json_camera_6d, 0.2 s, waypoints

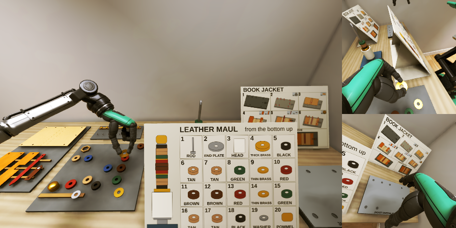R 448 89 269, 1 87 49, 33 -46 82, 96, tips 15 -12 123, 21 106 124, 4 106 125, -13 107 122, -28 104 102. L -148 116 426, 7 100 2, -99 7 -13, 7, tips 15 -29 125, 16 -58 126, 7 -44 67, -10 -41 59, -21 -41 54. Base. Camera 465, -1 -87 -49
{"right": {"position": [0.448, 0.089, 0.269], "rotation": [-0.945, -0.152, 0.289, 0.326, -0.463, 0.824], "gripper": 0.096, "thumb": [0.015, -0.012, 0.123], "index": [0.021, 0.106, 0.124], "middle": [0.004, 0.106, 0.125], "ring": [-0.013, 0.107, 0.122], "little": [-0.028, 0.104, 0.102]}, "left": {"position": [-0.148, 0.116, 0.426], "rotation": [0.130, 0.009, -0.991, -0.989, 0.068, -0.129], "gripper": 0.007, "thumb": [0.015, -0.029, 0.125], "index": [0.016, -0.058, 0.126], "middle": [0.007, -0.044, 0.067], "ring": [-0.010, -0.041, 0.059], "little": [-0.021, -0.041, 0.054]}, "base": [0.000, 0.000, 0.000]}

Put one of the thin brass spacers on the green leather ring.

{"right": {"position": [0.448, 0.089, 0.269], "rotation": [-0.945, -0.152, 0.288, 0.326, -0.463, 0.824], "gripper": 0.096, "thumb": [0.015, -0.012, 0.123], "index": [0.021, 0.106, 0.124], "middle": [0.004, 0.106, 0.125], "ring": [-0.013, 0.107, 0.122], "little": [-0.028, 0.104, 0.102]}, "left": {"position": [-0.116, 0.085, 0.436], "rotation": [0.264, 0.000, -0.964, -0.954, 0.145, -0.262], "gripper": 0.000, "thumb": [0.016, -0.038, 0.123], "index": [0.017, -0.050, 0.124], "middle": [0.007, -0.044, 0.065], "ring": [-0.010, -0.042, 0.058], "little": [-0.021, -0.041, 0.053]}, "base": [0.000, 0.000, 0.000]}
